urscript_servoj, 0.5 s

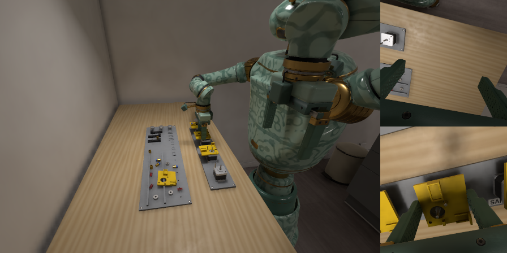R joints 78 34 -80 124 -147 121 46, 378 -109 63, -1 0 -100, 0 -100 0, 67. L joints 23 134 4 129 164 -93 58, 317 339 307, 0 0 -100, 0 100 0, 110. Torso joints 282. Base. Camera 567 620 495, -16 -87 -47, -99 17 1
servoj([1.3648, 0.5979, -1.3901, 2.1697, -2.5692, 2.1186, 0.7979]) # right
rq_move(100) # right
servoj([0.4020, 2.3466, 0.0701, 2.2476, 2.8618, -1.6240, 1.0060]) # left
rq_move(0) # left
set_torso([0.282])
set_base([0.000, 0.000, 0.0000])

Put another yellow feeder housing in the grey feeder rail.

servoj([1.3580, 0.6016, -1.4114, 2.1650, -2.5703, 2.0873, 0.8115]) # right
rq_move(125) # right
servoj([0.4036, 2.3474, 0.0700, 2.2468, 2.8636, -1.6255, 1.0056]) # left
